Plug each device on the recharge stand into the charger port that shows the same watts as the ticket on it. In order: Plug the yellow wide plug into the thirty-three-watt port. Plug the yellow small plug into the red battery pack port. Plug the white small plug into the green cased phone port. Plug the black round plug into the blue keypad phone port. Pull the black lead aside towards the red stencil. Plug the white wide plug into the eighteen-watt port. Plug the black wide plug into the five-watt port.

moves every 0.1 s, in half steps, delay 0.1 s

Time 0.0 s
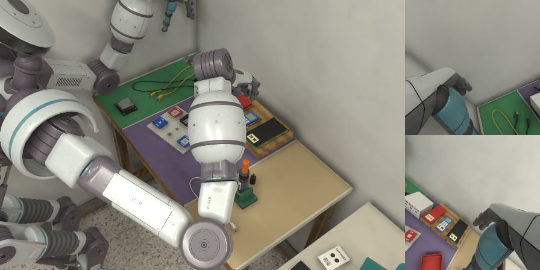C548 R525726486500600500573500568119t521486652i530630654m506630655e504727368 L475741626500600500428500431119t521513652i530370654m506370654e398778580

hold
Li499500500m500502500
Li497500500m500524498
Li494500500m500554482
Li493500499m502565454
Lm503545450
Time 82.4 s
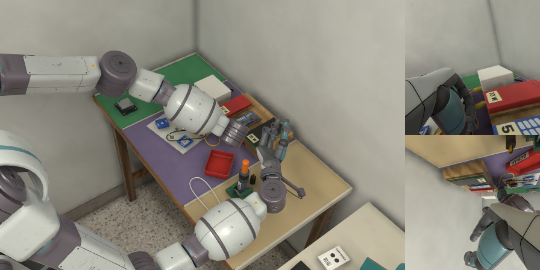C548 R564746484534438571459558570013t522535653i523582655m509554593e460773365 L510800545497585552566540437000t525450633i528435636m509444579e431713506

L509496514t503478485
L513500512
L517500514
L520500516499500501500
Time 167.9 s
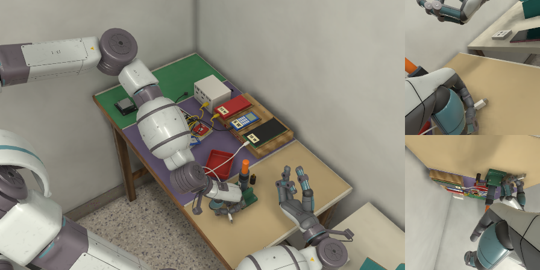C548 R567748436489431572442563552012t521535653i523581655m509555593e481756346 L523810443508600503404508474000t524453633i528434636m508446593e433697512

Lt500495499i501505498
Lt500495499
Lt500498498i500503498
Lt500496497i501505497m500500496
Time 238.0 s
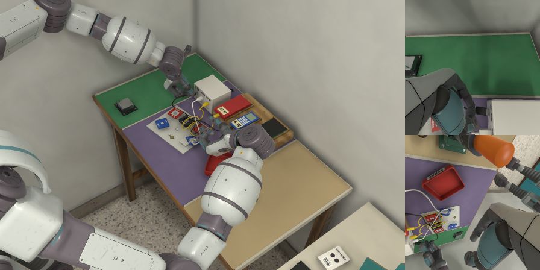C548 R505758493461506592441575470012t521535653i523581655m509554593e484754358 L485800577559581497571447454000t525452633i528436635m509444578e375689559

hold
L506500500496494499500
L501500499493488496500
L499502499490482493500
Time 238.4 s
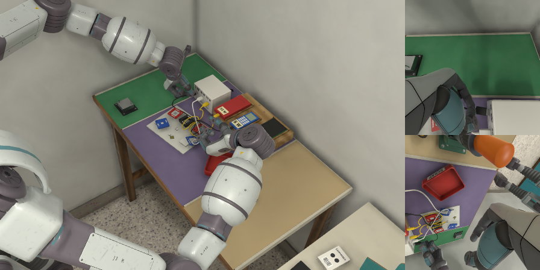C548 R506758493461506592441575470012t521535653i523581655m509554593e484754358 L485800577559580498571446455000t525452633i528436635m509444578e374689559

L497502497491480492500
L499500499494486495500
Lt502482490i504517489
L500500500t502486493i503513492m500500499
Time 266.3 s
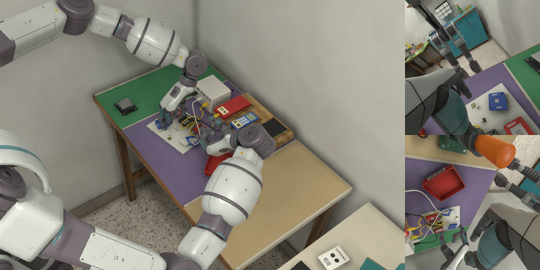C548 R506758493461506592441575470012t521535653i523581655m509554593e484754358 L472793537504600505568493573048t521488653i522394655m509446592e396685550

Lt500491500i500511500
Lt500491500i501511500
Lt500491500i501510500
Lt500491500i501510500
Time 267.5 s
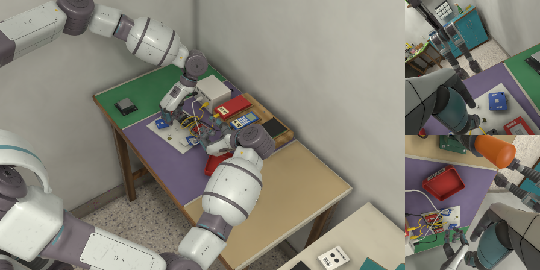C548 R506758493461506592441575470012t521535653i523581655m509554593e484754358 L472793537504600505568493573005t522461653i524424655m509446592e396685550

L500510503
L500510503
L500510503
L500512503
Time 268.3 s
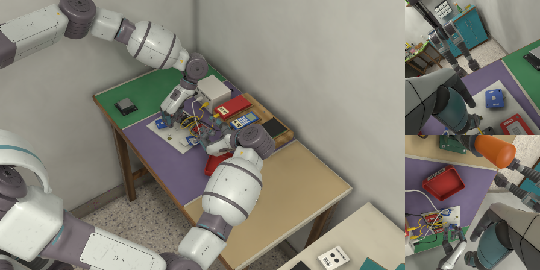C548 R506758493461506592441575470012t521535653i523581655m509554593e484754358 L473798538504600505568493573005t522461653i524423655m509446592e397688549

L501510501
L501510501
L500510503
L500510503
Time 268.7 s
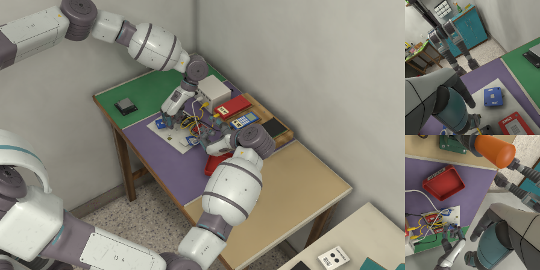C548 R506758493461506592441575470012t521535653i523581655m509554593e484754358 L473800538504600505568493573005t522461653i524423655m509446592e398690548

hold
hold
hold
L500508500
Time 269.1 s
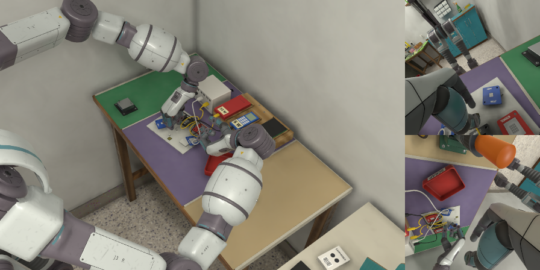C548 R506758493461506592441575470012t521535653i523581655m509554593e484754358 L473801538504600505568493573005t522461653i524423655m509446592e398690548

L503514500499500501500
L503516500497500503500
L503512500
L501508501
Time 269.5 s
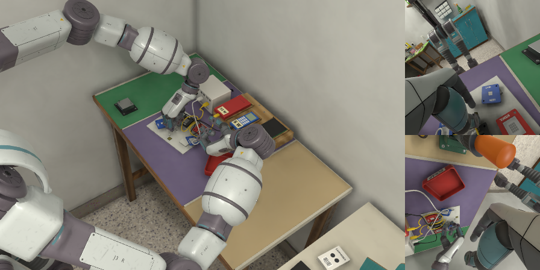C548 R506758493461506592441575470012t521535653i523581655m509554593e484754358 L473804538503600504568495573005t522460653i524423655m509446592e399692546

L500506500
hold
L500504500499500501500
hold
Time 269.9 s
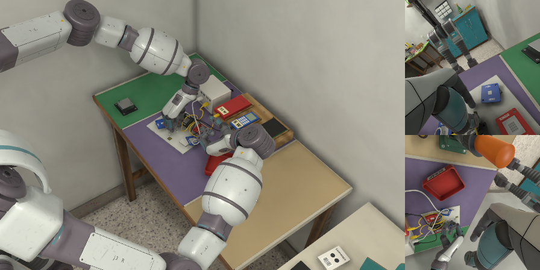C548 R506758493461506592441575470012t521535653i523581655m509554593e484754358 L473804538503600504568495573005t522460653i524424655m509446592e400693546

Lt499501500
hold
Lt499502500
hold
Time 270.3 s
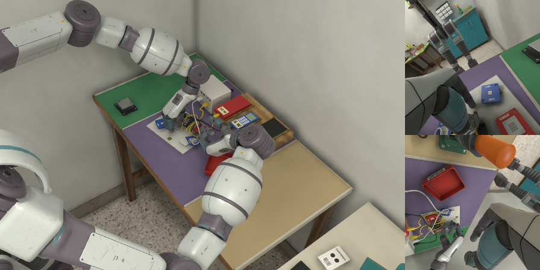C548 R506758493461506592441575470012t521535653i523581655m509554593e484754358 L473804538503600503568496573005t521461653i524424655m509446592e400694546

Li499499500
Li499498500
Lt501499500i500501500
Lt500496500i500504500
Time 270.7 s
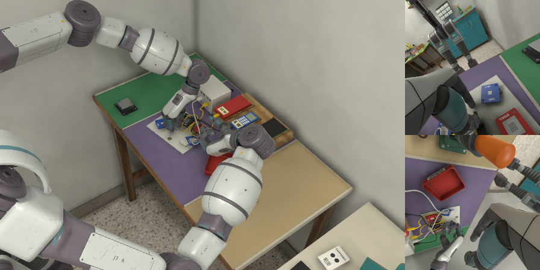C548 R506758493461506592441575470012t521535653i523581655m509554593e484754358 L473804538502600503568496573005t521461653i524424655m509446592e400694546

L503502500499500501500
L503502500497500503500t500496500i500505500
Lt500496500i500504500
Lt501500500i500502500
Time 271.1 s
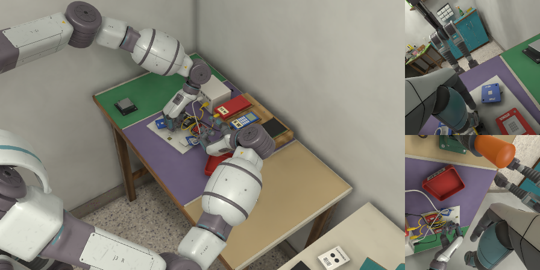C548 R506758493461506592441575470012t521535653i523581655m509554593e484754358 L473804538501600502568498573000t521457653i524427655m509446592e401694545

Lt501497499i501505498m500500498
Lm500500496
Li500503499
Lm500500496
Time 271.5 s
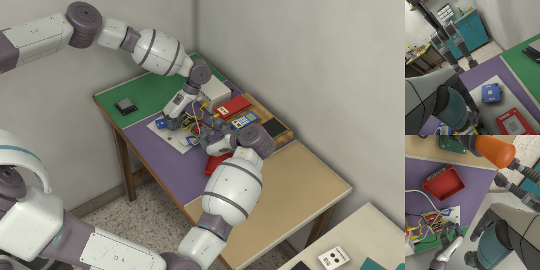C548 R506758493461506592441575470012t521535653i523581655m509554593e484754358 L474805538501600502568498573000t522454652i525432654m509446589e401694545

hold
Lm500500498
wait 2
L499486499t500501500i500498500
L496472496t499509501i498489501m500500503
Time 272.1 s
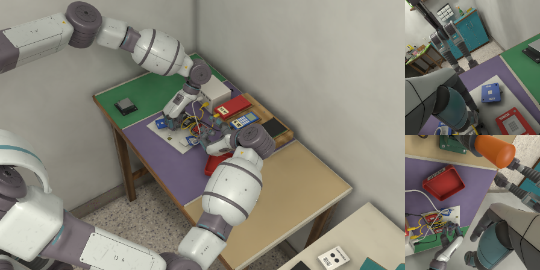C548 R506758493461506592441575470012t521535653i523581655m509554593e484754358 L474805538501600502568498573000t522453652i525433654m509446586e401694545

L494462495t499518501i497480501m500500506
L491462495t500519501i498480501m499500506
L486454492m499500503
L478444485i499495500m500500501
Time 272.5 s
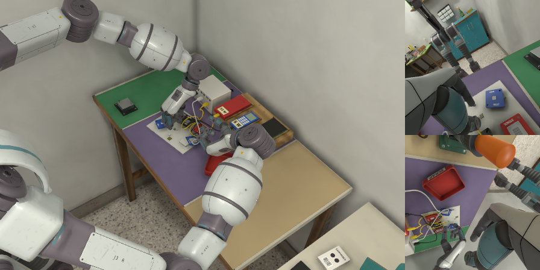C548 R506758493461506592441575470012t521535653i523581655m509554593e484754358 L472798537501600502568498573018t521469653i522414655m509446592e398690548

L473434480t500502500m500500501
L467428477e462448525
L467428477e464450524
L470432480e465456519
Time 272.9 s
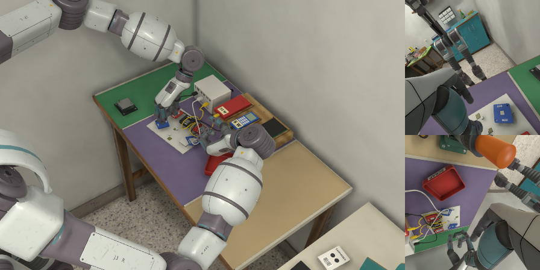C548 R506758493461506592441575470012t521535653i523581655m509554593e484754358 L467784533502600502568497573026t521475653i522409655m508446593e390680553

L475450482
L486462489
L493482493
hold
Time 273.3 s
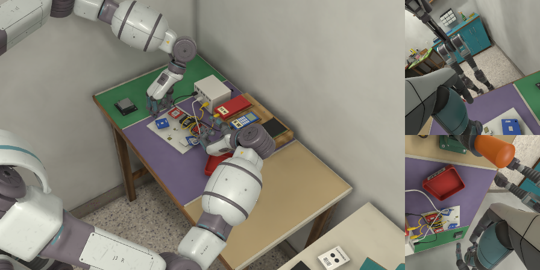C548 R506758493461506592441575470012t521535653i523581655m509554593e483754358 L462772530502600502568497573027t521475653i522409655m508446593e384672557

hold
hold
hold
hold
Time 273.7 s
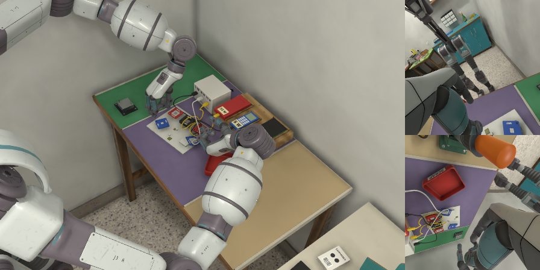C548 R506758493461506592441575470012t521535653i523581655m509554593e484754358 L462772529501600502568498573027t521475653i522409655m508446593e384672557

hold
hold
hold
hold
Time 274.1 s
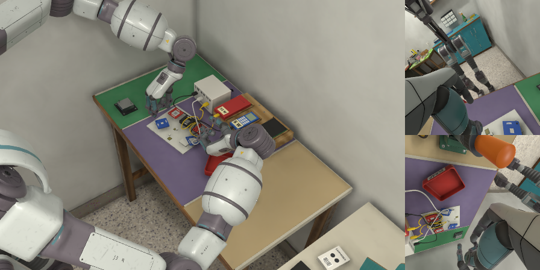C548 R506758493461506592441575470012t521535653i523581655m509554593e484754358 L461772529501600502568498573027t521475653i522409655m508446593e384673557

hold
hold
hold
hold
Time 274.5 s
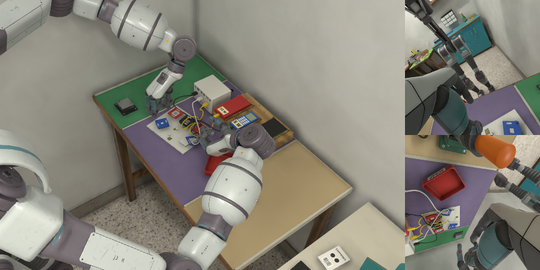C548 R506758493461506592441575470012t521535653i523581655m509554593e484754358 L461772529501600502568498573027t521475653i522409655m508446593e384673557

done
